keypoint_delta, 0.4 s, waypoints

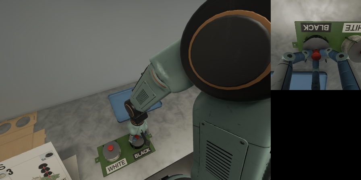R 10 604 268, 1 100 -1, -100 1 9, 21, tips 0 -18 146, 17 9 146, -16 9 146. Base. Camera 685, 0 71 70, 100 0 0

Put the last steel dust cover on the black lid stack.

R501501500517500498481500502t500490500i509505500m491506500 B500500500
